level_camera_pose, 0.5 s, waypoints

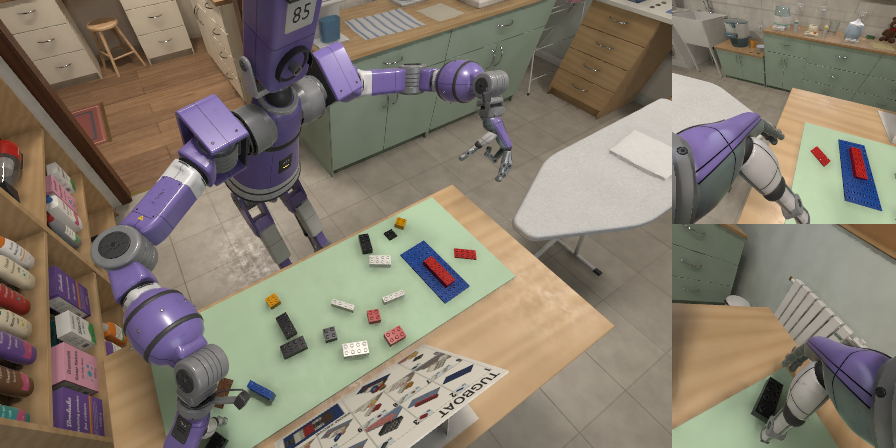R -292 799 55, 0 100 0, -48 0 -87, 88, tips 15 -5 125, 24 98 125, 6 98 125, -10 41 66. L 397 657 713, -46 81 -37, -85 -27 46, 96, tips 15 12 123, 23 -106 124, 6 -106 125, -10 -41 66. Base. Camera 1729, -3 79 62, 100 3 0
R427700264500600500452500413088t500500500i500500500m500500500r500500500 L599664428454581463415473546096t500500500i500500500m500500500r500500500 B500500500

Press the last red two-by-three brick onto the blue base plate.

L574684383447582481428468562096i499500500
